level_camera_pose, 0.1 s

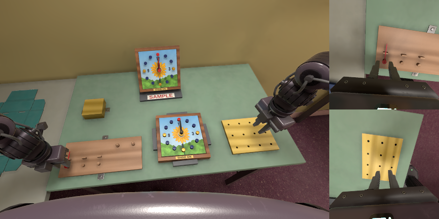R 361 545 284, 0 100 0, 31 0 -95, 23. L -378 608 161, 0 100 0, 99 0 15, 25. Base. Head 0 56. Camera 658, 0 83 56, 100 0 0
R590636321500600500531500405023 L405652290500600500599500515025 B500500500 E500500

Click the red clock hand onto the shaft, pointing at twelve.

L405655290500600500599500511025
